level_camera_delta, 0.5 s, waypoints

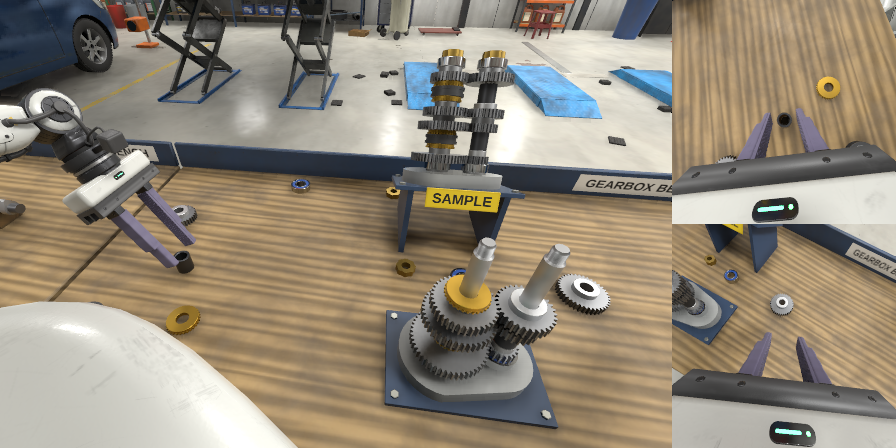R 471 310 202, -14 83 54, 97 0 25, 47. L -280 405 411, 45 89 -10, -21 0 -98, 45. Base. Head 40 40. Camera 455, 0 65 76, 100 0 0

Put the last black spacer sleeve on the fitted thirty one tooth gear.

R500500500 L501521500500500501500 B500500500
